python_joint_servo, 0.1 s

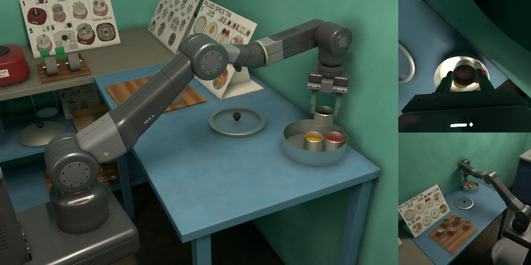R joints 6 67 14 0 99 -44, 790 -149 109, -1 0 -100, 61 -80 0, 56. Torso joints 337. Base. Camera -105 -955 743, 42 74 -52, 86 -51 -4
arm.servo_j([0.113, 1.176, 0.244, -0.002, 1.726, -0.765])
arm.gripper.move(0.056)
torso.move(0.337)
base.move(0.000, 0.000, 0.000)

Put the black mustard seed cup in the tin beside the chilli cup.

arm.servo_j([0.115, 1.170, 0.278, 0.005, 1.693, -0.775])
arm.gripper.move(0.046)
